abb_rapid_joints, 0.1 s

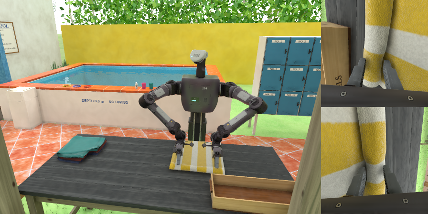R joints 86 32 -138 113 -14 -64 51, 483 -127 31, 75 0 -67, 67 0 75, 31. L joints 86 33 -137 113 -13 -64 50, 482 129 31, 74 0 -67, -67 0 -74, 31. Torso joints 764. Base. Camera 1750 -44 898, -93 -15 -34, -16 99 -1
T_ROB_R: MoveAbsJ [86.3,32.1,-137.7,112.8,-13.7,-64.4,51.2], vmax, fine, tool0;
T_ROB_R: g_MoveTo 31.5;
T_ROB_L: MoveAbsJ [86.1,32.9,-137.4,113.1,-13.2,-64.3,50.4], vmax, fine, tool0;
T_ROB_L: g_MoveTo 31.5;
Set_torso [764.2];
Set_base [0.0,0.0,0.0];

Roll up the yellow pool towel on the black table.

T_ROB_R: MoveAbsJ [86.2,33.0,-136.6,113.6,-15.0,-64.5,51.1], vmax, fine, tool0;
T_ROB_R: g_MoveTo 31.8;
T_ROB_L: MoveAbsJ [86.1,33.7,-136.4,113.8,-14.4,-64.4,50.4], vmax, fine, tool0;
T_ROB_L: g_MoveTo 31.8;
Set_base [0.1,0.0,0.0];
